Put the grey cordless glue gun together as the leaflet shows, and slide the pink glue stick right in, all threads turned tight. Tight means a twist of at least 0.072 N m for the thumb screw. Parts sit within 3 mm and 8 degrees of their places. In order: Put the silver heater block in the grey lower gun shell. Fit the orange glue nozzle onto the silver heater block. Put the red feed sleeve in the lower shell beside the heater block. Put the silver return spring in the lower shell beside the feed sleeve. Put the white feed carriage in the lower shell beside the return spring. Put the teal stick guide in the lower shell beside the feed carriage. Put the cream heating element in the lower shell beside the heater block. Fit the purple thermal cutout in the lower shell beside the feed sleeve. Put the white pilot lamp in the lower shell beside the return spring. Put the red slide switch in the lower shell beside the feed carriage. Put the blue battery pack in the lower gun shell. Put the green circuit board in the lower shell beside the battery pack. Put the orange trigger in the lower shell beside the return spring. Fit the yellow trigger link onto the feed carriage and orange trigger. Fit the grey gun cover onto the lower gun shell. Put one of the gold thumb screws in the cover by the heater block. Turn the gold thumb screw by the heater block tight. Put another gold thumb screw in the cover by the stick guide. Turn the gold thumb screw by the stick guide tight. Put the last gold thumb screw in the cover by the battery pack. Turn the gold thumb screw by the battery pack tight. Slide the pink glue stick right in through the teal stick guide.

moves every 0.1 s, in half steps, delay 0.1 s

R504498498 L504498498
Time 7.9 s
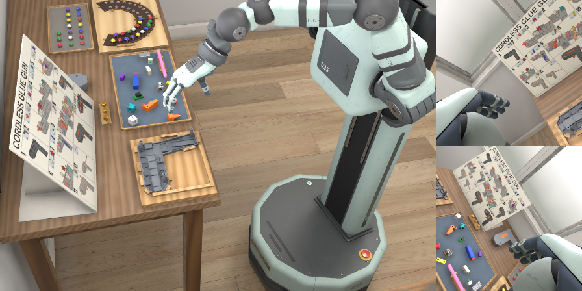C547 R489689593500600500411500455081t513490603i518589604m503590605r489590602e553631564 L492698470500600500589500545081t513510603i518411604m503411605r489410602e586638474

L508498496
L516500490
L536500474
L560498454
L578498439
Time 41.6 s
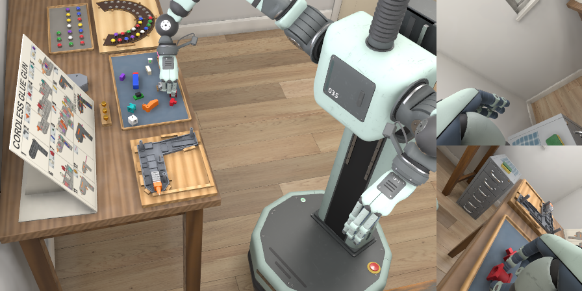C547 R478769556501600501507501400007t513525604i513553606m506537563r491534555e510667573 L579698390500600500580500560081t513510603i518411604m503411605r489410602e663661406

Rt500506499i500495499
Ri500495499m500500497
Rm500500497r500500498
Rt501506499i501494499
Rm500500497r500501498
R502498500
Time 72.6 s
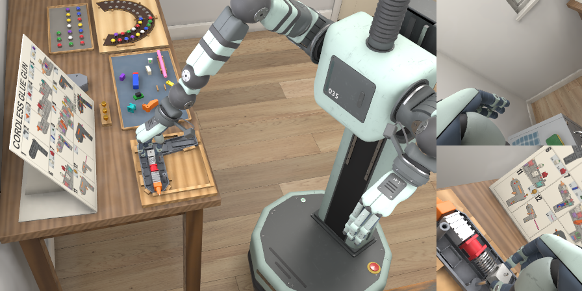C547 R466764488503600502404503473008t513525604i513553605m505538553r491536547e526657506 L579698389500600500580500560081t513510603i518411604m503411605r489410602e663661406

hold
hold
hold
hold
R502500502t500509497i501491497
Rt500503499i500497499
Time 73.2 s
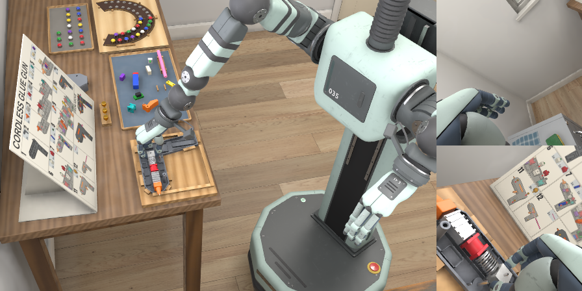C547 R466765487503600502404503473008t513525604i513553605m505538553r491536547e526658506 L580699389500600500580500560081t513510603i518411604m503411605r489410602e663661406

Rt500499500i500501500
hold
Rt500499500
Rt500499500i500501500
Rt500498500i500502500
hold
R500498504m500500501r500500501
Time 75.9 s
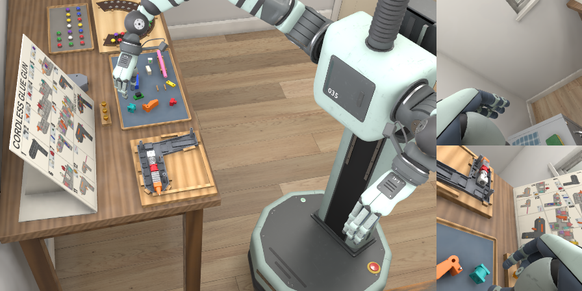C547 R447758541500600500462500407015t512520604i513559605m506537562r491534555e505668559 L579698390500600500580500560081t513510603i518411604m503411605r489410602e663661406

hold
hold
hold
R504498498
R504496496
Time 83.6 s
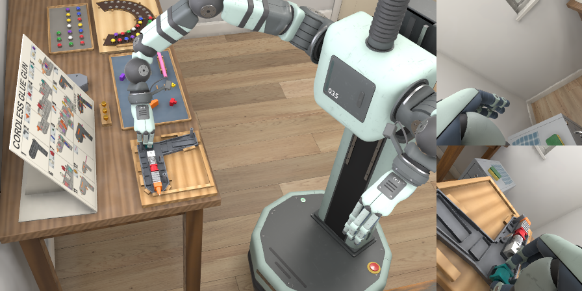C547 R464766499497600495522496403008t513523604i513550604m506537554r491535548e502674535 L579698390500600500580500560081t513510603i518411604m503411605r489410602e663661406

Rt500497501i499509501m500500505r500499505
R500498500i500500501m499501505r500499504
R500496500i500497500r500499503
R502492502i500497500
R502484502m500500501
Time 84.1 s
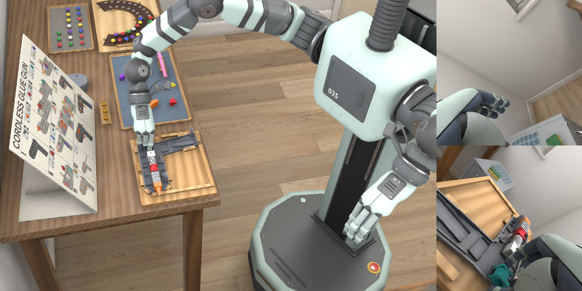C547 R464766498497600495522496403018t513518605i513562606m505537561r491534555e502674535 L579698390500600500580500560081t513510603i518411604m503411605r489410602e663661406

R502468502r500500501
R502454502m500500501
R498454506
R494462512
R494478512
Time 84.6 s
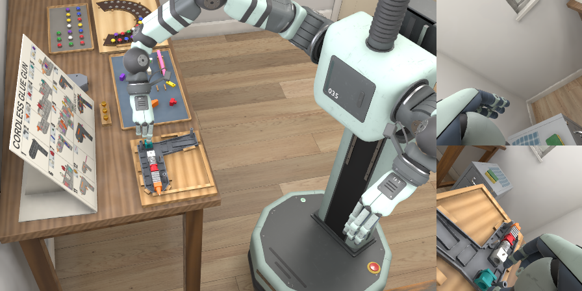C547 R463757499497600495522496403018t513518605i512561606m505536562r491533556e504669536 L579698389500600500580500560081t513510603i518411604m503411605r489410602e663661406

R496492510
hold
hold
hold
R500498512t500499500
R498498528t500496500i500503500
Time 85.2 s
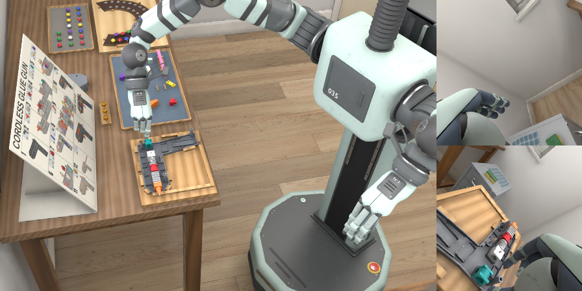C547 R462755500497600495522496403018t513518605i512561606m505536562r491534556e504668538 L579698390500600500580500560081t513510603i518411604m503411605r489410602e663661406

R496498558500498500500t500495500i500504500
R491498588500496498500
R489500608
R489500614500498498500
R489498614500496498500
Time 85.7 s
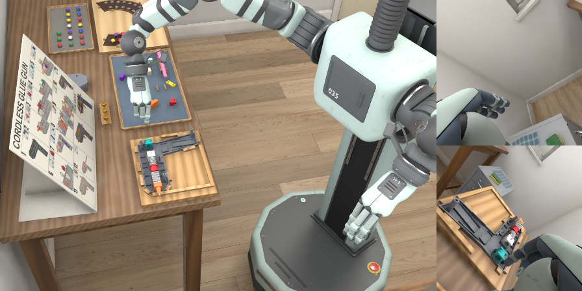C547 R461755517498600495524496403024t513514605i513565606m505537562r491534556e503670548 L579698390500600500580500560081t513510603i518411604m503411605r489410602e663661406

R489498614
R489498612502498500500
R489498614502498500500
R489498614500496498500e517556596
R491498612
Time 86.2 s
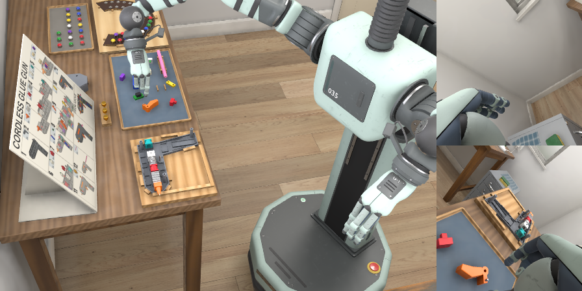C547 R457755547499600495526496404025t513513605i512565606m505537562r491534556e503678568 L579698390500600500580500560081t513510603i518411604m503411605r489410602e663661406

R489498614500498498500
R491500612502498498500
R491504610502498498500
R493508600502496498500
R498508570
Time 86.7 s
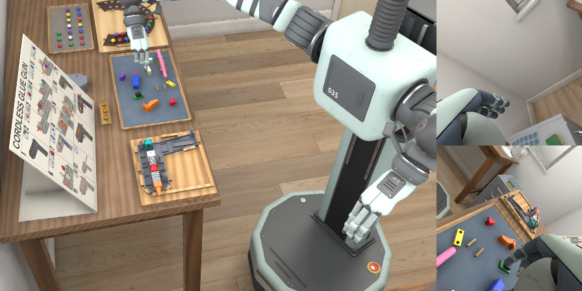C547 R454756576501600495529495404025t513513605i512565606m505537562r491534556e509694588 L579698390500600500580500560081t513510603i518411604m503411605r489410602e663661405

R500504538500498500500
R500500514
hold
hold
hold
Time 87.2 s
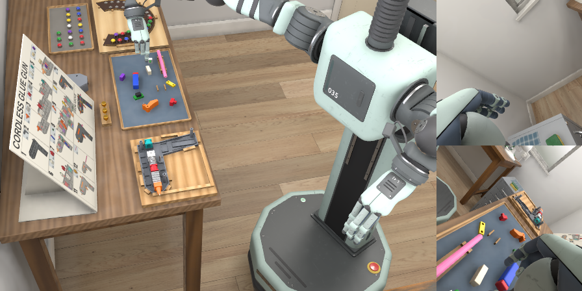C547 R454757586502600495530495405025t513513605i512565606m505537562r491534556e510699589 L579698390500600500580500560081t513510603i518411604m503411605r489410602e663661405

hold
R506502496
R512510492502498500500
R516524488502496502500
R516538488
R512544492500498500500
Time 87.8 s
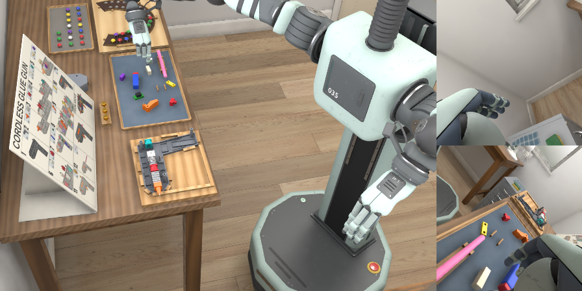C547 R455760585501600496532496405025t513513605i512565606m505537562r491534556e510699589 L579698390500600500580500560081t513510603i518411604m503411605r489410602e663661406

R506544496
R502532498
R502518498
hold
hold
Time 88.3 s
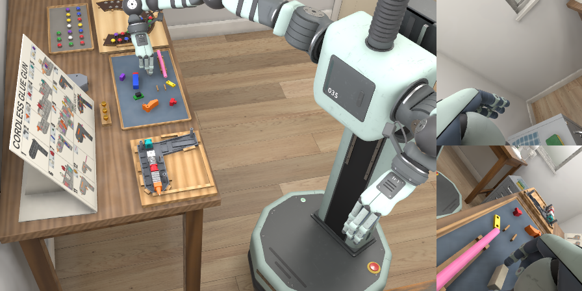C547 R456770584502600496533496406025t513513605i512565606m505537562r491534556e509701588 L579698390500600500580500560081t513510603i518411604m503411605r489410602e663661406

hold
Rt500506500i500495500
Rt500507500i500493500
Rt500507500i500493500
Rt500506500i500493500
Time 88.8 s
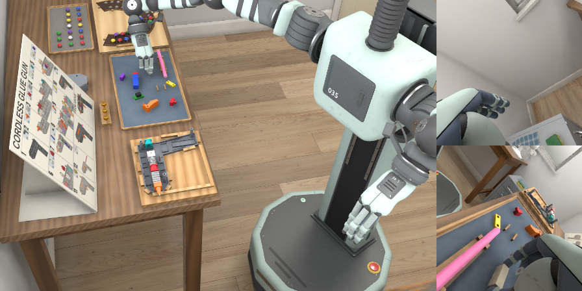C547 R456770584502600496533496406017t513519605i513560606m505537562r491534556e509701588 L579698390500600500580500560081t513510603i518411604m503411605r489410602e663661406

Rt500503499i500495499
Rt500509498i501489497m500500499r500500498
Rt501516496i502483495m500500497
Rt502519495i503483495r500500497
Rt502520494i503482494m500500497
